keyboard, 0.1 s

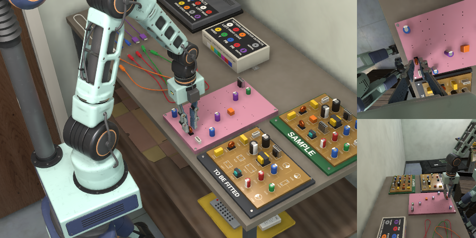R -61 1273 1337, 0 100 0, 86 0 51, 18. Camera 1312, -5 68 73, 100 7 0

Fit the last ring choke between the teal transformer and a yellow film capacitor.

> f2
